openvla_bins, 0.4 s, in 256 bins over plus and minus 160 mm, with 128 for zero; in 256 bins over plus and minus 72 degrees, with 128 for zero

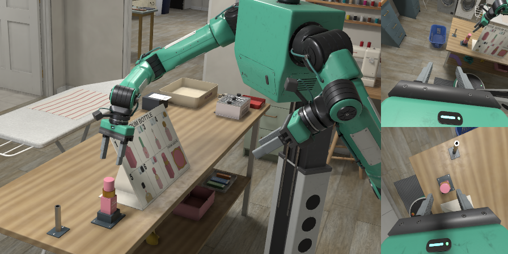R -263 104 1590, -22 96 15, -83 -26 49, 60. L 165 46 1106, -74 49 46, 33 -32 89, 60. Camera 923, 7 -93 -36

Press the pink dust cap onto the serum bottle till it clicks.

done
